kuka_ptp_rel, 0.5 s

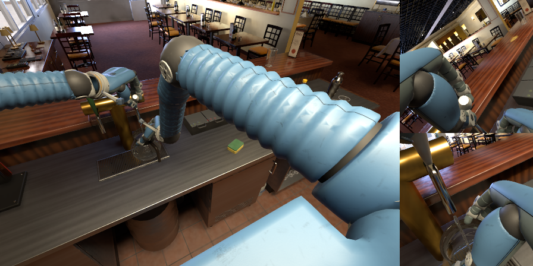R joints 99 -13 -4 75 6 32 65, 924 -115 166, 46 56 -69, 77 -64 0, 96, tips 26 12 198, 37 133 200, 7 135 200, -22 134 194. L joints 98 15 68 77 -137 -21 63, 895 -111 411, 37 -24 -90, -68 59 -43, 18, tips 26 -51 198, 37 -94 200, 7 -95 199, -22 -89 194. Torso joints 577. Camera 104 -38 849, 67 -34 -66, -45 -89 0

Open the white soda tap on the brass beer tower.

R: GRIP(81.3)
L: GRIP(2.8)
L: SET_thumb({thumb_x 0.0, thumb_y -1.1, thumb_z -1.0})
